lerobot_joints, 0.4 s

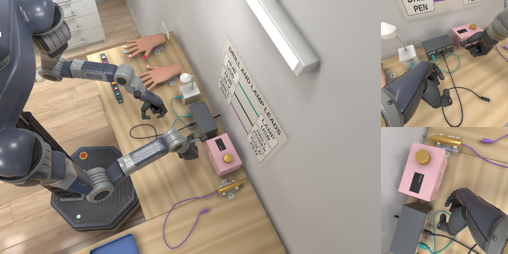R joints -7 25 -22 69 7 -70 116, 554 2 862, 26 72 -65, 25 -70 -67, 11, tips 18 28 106, 17 66 108, 7 43 74, -10 41 65, -21 39 59. L joints -43 -19 32 111 22 -58 35, 385 105 892, -5 -54 -84, -96 -20 18, 16, tips 17 -24 106, 18 -65 107, 7 -43 73, -10 -40 65, -21 -39 59. Torso joints 692. Base. Camera 426 -469 2069, 9 41 -91, 100 -7 6
{"right_j1.pos": -6.6, "right_j2.pos": 25.1, "right_j3.pos": -21.7, "right_j4.pos": 69.4, "right_j5.pos": 7.3, "right_j6.pos": -69.8, "right_j7.pos": 116.1, "right_grip.pos": 12, "right_thumb_x.pos": 17.6, "right_thumb_y.pos": 28.3, "right_thumb_z.pos": 106.1, "right_index_x.pos": 17.3, "right_index_y.pos": 66.1, "right_index_z.pos": 108.0, "right_middle_x.pos": 6.6, "right_middle_y.pos": 43.4, "right_middle_z.pos": 73.7, "right_ring_x.pos": -9.9, "right_ring_y.pos": 41.0, "right_ring_z.pos": 64.6, "right_little_x.pos": -21.4, "right_little_y.pos": 39.1, "right_little_z.pos": 59.1, "left_j1.pos": -43.2, "left_j2.pos": -18.7, "left_j3.pos": 31.9, "left_j4.pos": 111.1, "left_j5.pos": 22.0, "left_j6.pos": -57.8, "left_j7.pos": 35.4, "left_grip.pos": 16, "left_thumb_x.pos": 16.6, "left_thumb_y.pos": -23.6, "left_thumb_z.pos": 106.2, "left_index_x.pos": 17.7, "left_index_y.pos": -65.2, "left_index_z.pos": 107.1, "left_middle_x.pos": 6.7, "left_middle_y.pos": -43.4, "left_middle_z.pos": 73.2, "left_ring_x.pos": -10.2, "left_ring_y.pos": -40.2, "left_ring_z.pos": 65.1, "left_little_x.pos": -21.2, "left_little_y.pos": -39.4, "left_little_z.pos": 58.7, "t1.pos": 691.8, "forward.pos": 0.0, "left.pos": 0.0, "turn_left.pos": 0.0}

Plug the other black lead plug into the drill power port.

{"right_j1.pos": 5.7, "right_j2.pos": 24.5, "right_j3.pos": -19.6, "right_j4.pos": 72.5, "right_j5.pos": 12.0, "right_j6.pos": -72.9, "right_j7.pos": 101.6, "right_grip.pos": 12, "right_thumb_x.pos": 17.6, "right_thumb_y.pos": 28.1, "right_thumb_z.pos": 106.1, "right_index_x.pos": 17.3, "right_index_y.pos": 66.4, "right_index_z.pos": 107.7, "right_middle_x.pos": 6.6, "right_middle_y.pos": 43.7, "right_middle_z.pos": 73.2, "right_ring_x.pos": -9.9, "right_ring_y.pos": 39.9, "right_ring_z.pos": 65.9, "right_little_x.pos": -21.4, "right_little_y.pos": 39.5, "right_little_z.pos": 58.7, "left_j1.pos": -48.2, "left_j2.pos": -18.6, "left_j3.pos": 30.9, "left_j4.pos": 107.5, "left_j5.pos": 30.7, "left_j6.pos": -52.6, "left_j7.pos": 20.1, "left_grip.pos": 13, "left_thumb_x.pos": 17.1, "left_thumb_y.pos": -26.8, "left_thumb_z.pos": 105.5, "left_index_x.pos": 18.0, "left_index_y.pos": -63.0, "left_index_z.pos": 107.2, "left_middle_x.pos": 6.7, "left_middle_y.pos": -43.4, "left_middle_z.pos": 73.5, "left_ring_x.pos": -10.3, "left_ring_y.pos": -40.2, "left_ring_z.pos": 64.9, "left_little_x.pos": -21.1, "left_little_y.pos": -39.1, "left_little_z.pos": 58.9, "t1.pos": 691.3, "forward.pos": 0.0, "left.pos": 0.0, "turn_left.pos": 0.0}
